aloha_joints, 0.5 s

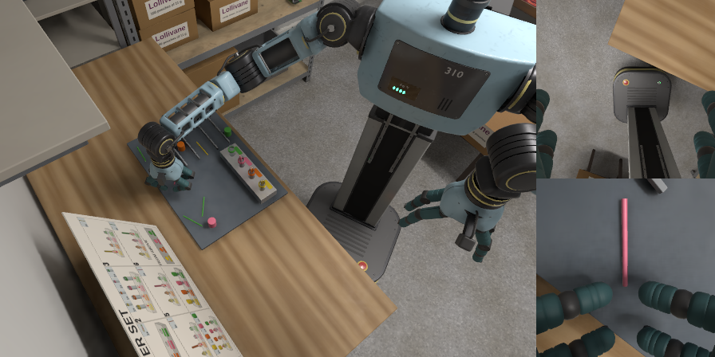R joints 19 47 -7 69 -134 89 57, 455 -514 19, 0 0 -100, -37 93 0, 16, tips 19 -16 109, 19 16 109, -19 16 109, -19 -16 109. L joints 102 37 -76 102 -76 109 -22, 434 126 371, 0 0 -100, 0 -100 0, 112, tips 19 66 131, 19 -66 131, -19 -66 131, -19 66 131. Torso joints 784. Base. Camera 830 -38 965, -48 -22 -85, -48 88 4
[1.782, 0.654, -1.324, 1.775, -1.319, 1.898, -0.387, 1.00, 0.019, 0.066, 0.131, 0.019, -0.066, 0.131, -0.019, -0.066, 0.131, -0.019, 0.066, 0.131, 0.329, 0.821, -0.115, 1.204, -2.334, 1.562, 1.003, 0.14, 0.019, -0.016, 0.109, 0.019, 0.016, 0.109, -0.019, 0.016, 0.109, -0.019, -0.016, 0.109, 0.784, 0.000, 0.000, 0.000]

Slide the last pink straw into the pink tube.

[1.782, 0.654, -1.324, 1.775, -1.319, 1.898, -0.386, 1.00, 0.019, 0.066, 0.131, 0.019, -0.066, 0.131, -0.019, -0.066, 0.131, -0.019, 0.066, 0.131, 0.343, 0.796, -0.142, 1.142, -2.348, 1.516, 0.982, 0.14, 0.019, -0.016, 0.109, 0.019, 0.016, 0.108, -0.019, 0.015, 0.109, -0.019, -0.016, 0.109, 0.784, 0.000, 0.000, 0.000]
